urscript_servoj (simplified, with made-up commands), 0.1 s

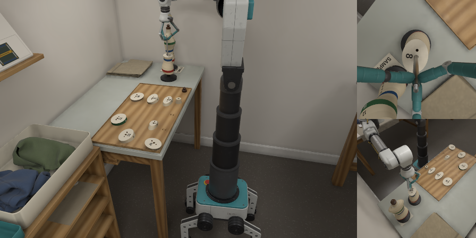R joints 46 85 -50 70 -92 85 156, 431 -656 1062, 0 0 -100, 99 14 0, 5, tips 0 -9 166, 7 4 167, -7 5 167. Torso joints 528. Base. Camera 44 1159 1652, 15 -83 -55, -99 -16 -3
servoj([0.7949, 1.4777, -0.8640, 1.2216, -1.6124, 1.4786, 2.7211])
rq_move(248)
set_thumb([0.000, -0.009, 0.166])
set_index([0.007, 0.004, 0.167])
set_middle([-0.007, 0.005, 0.167])
set_torso([0.528])
set_base([0.000, 0.000, 0.0000])

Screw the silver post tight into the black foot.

servoj([0.7987, 1.4750, -0.8616, 1.2195, -1.6181, 1.4868, 2.7533])
rq_move(230)
set_thumb([0.000, 0.008, 0.155])
set_index([-0.016, -0.009, 0.149])
set_middle([0.016, -0.010, 0.149])
set_base([0.000, 0.000, 0.0001])
